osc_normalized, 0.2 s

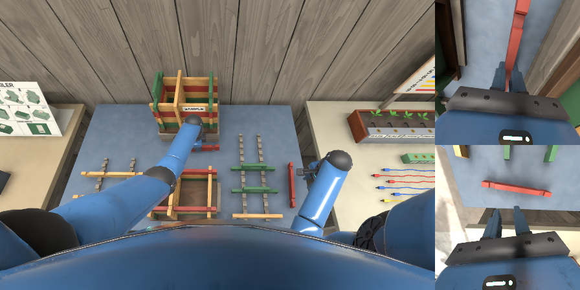R 346 -386 155, 0 0 -100, 98 22 0, 29. L 555 99 65, 0 0 -100, 100 6 0, 14. Base. Head 0 62. Camera 95 0 961, 47 0 -88, 0 -100 0

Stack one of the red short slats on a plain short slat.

[0.000, 0.000, 0.024, 0.000, 0.000, 0.000, 0.39, 0.000, 0.001, 0.025, 0.000, 0.000, 0.000, 1.00, 0.000, 0.000, 0.000, 0.000, 0.000]
